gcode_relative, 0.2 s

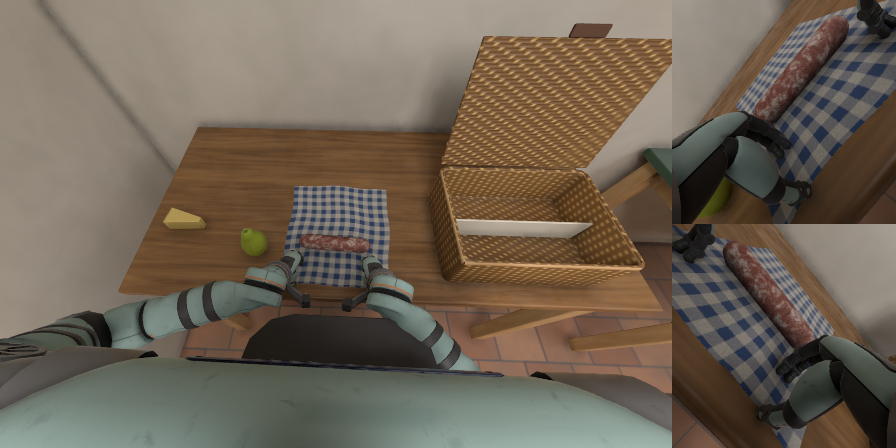R 291 -68 12, 1 0 -100, 100 8 1, 38, tips 12 12 104, 18 63 105, 3 63 105. L 297 120 12, 1 -1 -100, -99 13 -1, 40, tips 13 -11 104, 18 -66 106, 3 -63 105. Base. Camera 66 4 652, 52 2 -86, 5 -100 0

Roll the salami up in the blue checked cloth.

T1 G91 G1 X0.0 Y0.0 Z0.0 A0.0 B0.0 C0.0 S20.0
T1 M100 (thumb) 0.9 1.0 0.0
T1 M100 (index) 0.0 -1.3 0.0
T1 M100 (middle) 0.0 -2.3 0.0
T2 G91 G1 X0.0 Y0.0 Z0.0 A0.0 B0.0 C0.0 S22.4
T2 M100 (thumb) -0.5 -1.4 0.1
T2 M100 (index) 0.0 1.6 0.1
T2 M100 (middle) 0.0 2.7 0.0
